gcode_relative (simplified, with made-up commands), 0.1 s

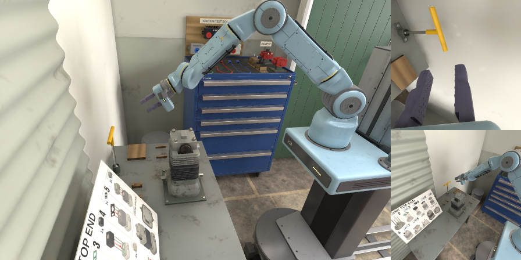R 771 -158 328, 86 4 -51, 51 -1 86, 30. Camera 746 663 691, -18 -84 -51, -98 18 5

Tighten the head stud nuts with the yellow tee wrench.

G91 G1 X-8.3 Y1.7 Z8.2
